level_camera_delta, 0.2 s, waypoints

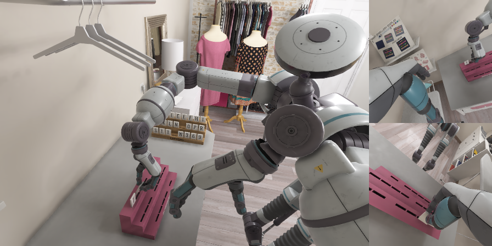R -152 702 670, -41 91 -8, 89 37 -27, 1, tips 21 46 153, 30 68 155, 6 67 155. L 75 398 318, 1 100 0, 100 -1 -2, 119, tips 21 14 152, 30 -130 154, 6 -130 154. Base. Camera 894, 2 50 87, 100 -5 0

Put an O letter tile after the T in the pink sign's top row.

R500500500500500500499t501513496i499492497m500494497 L500500500t500500500 B500500500
